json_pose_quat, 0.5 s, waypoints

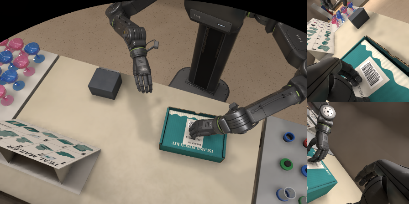R 545 -66 197, 37 34 -86, 64 59 50, 44, tips 12 11 105, 17 68 106, 3 67 105, -10 68 102, -23 69 92. L 563 186 89, -1 3 -100, -32 95 3, 30, tips 13 -18 105, 18 -61 105, 4 -61 105, -10 -62 103, -23 -63 92. Base. Camera 942 211 942, -41 -26 -87, -51 86 -2
{"right": {"position": [0.545, -0.066, 0.197], "rotation": [0.105, 0.388, 0.884, 0.238], "gripper": 0.044, "thumb": [0.012, 0.011, 0.105], "index": [0.017, 0.068, 0.106], "middle": [0.003, 0.067, 0.105], "ring": [-0.010, 0.068, 0.102], "little": [-0.023, 0.069, 0.092]}, "left": {"position": [0.563, 0.186, 0.089], "rotation": [0.000, 0.161, -0.987, -0.015], "gripper": 0.030, "thumb": [0.013, -0.018, 0.105], "index": [0.018, -0.061, 0.105], "middle": [0.004, -0.061, 0.105], "ring": [-0.010, -0.062, 0.103], "little": [-0.023, -0.063, 0.092]}, "base": [0.000, 0.000, 0.000]}

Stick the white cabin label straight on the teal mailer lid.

{"right": {"position": [0.546, -0.065, 0.197], "index": [0.017, 0.067, 0.106]}, "left": {"position": [0.598, 0.198, 0.095], "rotation": [0.001, 0.161, -0.987, -0.016], "thumb": [0.013, -0.017, 0.104], "middle": [0.004, -0.061, 0.106]}}
